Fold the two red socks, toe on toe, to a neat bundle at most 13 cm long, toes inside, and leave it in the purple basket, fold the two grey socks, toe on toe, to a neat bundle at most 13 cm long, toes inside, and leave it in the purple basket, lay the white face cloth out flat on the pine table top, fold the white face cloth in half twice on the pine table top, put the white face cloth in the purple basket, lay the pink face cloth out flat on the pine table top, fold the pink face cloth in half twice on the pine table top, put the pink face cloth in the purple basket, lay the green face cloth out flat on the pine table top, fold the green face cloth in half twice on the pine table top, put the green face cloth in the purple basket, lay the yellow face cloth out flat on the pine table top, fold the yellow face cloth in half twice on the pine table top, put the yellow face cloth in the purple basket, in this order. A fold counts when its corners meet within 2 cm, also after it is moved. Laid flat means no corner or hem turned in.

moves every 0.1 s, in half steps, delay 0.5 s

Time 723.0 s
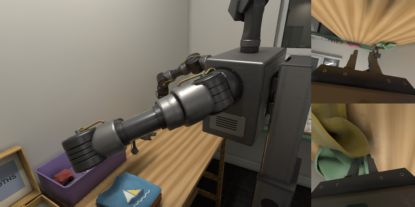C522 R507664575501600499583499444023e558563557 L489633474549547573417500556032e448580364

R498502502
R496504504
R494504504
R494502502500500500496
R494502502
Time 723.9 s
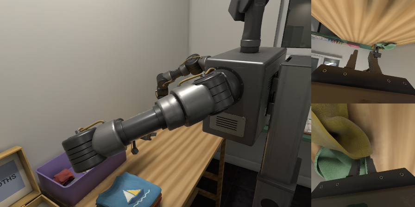C522 R507665575500600500583500444019e557564556 L489633474549547573417500556032e448580364

R500502500500500500497
hold
hold
hold
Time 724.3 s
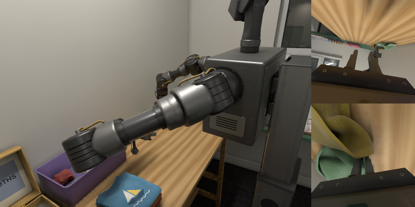C522 R506665575500600500583500444011e556564555 L489633474549547573417500556032e448580364

hold
R498500490498500500506
R495498478
R491494468
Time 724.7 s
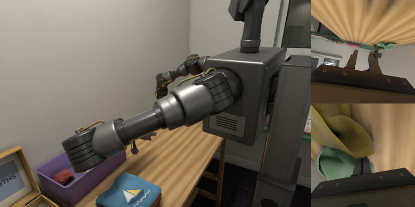C522 R506665576500600500583500444003e556564555 L489633474549547573417500556032e448580364

R489490462
R488486458
R490484456
R492478456
R494470454
R498462452
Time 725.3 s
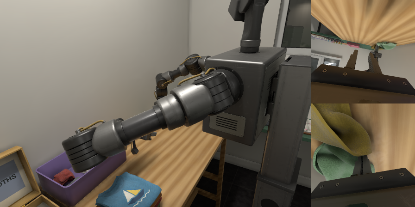C522 R505664572500600500583500444003e556564555 L489633474549547573417500556032e448580364

R498458448
R500452448
R502452448
R506446450502500498500e498456500
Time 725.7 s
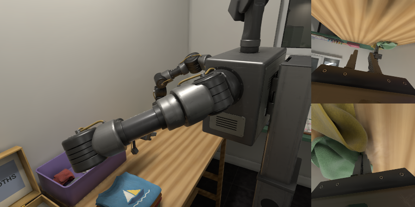C522 R503661564500600500583500444003e556561555 L489633474549547573417500556032e448580364

R510440450504500496500
R512432452506500494500
R512430450506500494500e489442486
R514428450506500494500e487430480
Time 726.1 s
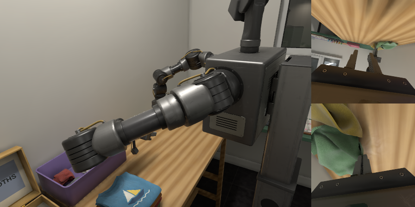C522 R502653554500600500583500444003e557555557 L489633474549547573417500556032e448580364

R516428451506500494500e487420474
R516428453506500494500e489424472
R516428455506500496500e491428470
R516428459506500496500e495420466
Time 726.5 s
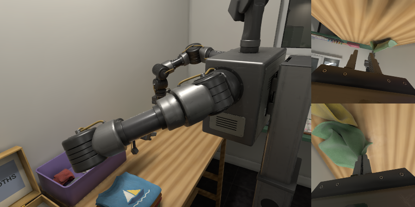C522 R504641544502600502583500444003e556547556 L489633474549547573417500556032e448580364

R519428461506500494500e497424464
R519426463504500494500e499426462
R519426463504500494500e504424458
R517428465506500494500e506428458
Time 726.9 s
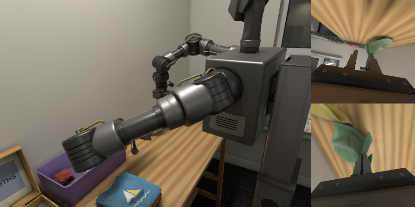C522 R506627535505600507583500444003e554532552 L489633474549547573417500556032e448580364

R519428465506500494500e506436458
R519432467506500496500e510434456
R519436469506500496500e512434452
R519444473506500494500e510446458
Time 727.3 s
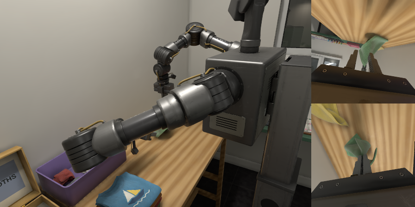C522 R510613527507599511583500444003e553517545 L489633474549547573417500556032e448580364

R519452475506500494500e507462466
R517460481506500496500e507468472
R517470485506500496500e507468468
R510488490e503476474
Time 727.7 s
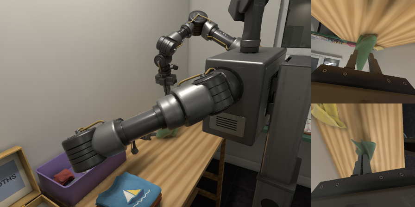C522 R513599520510598516583500444003e555504537 L489633474549547573417500556032e448580364

R504506494e499490484
R500518500e494504496
R500524502e492512502
R500524502
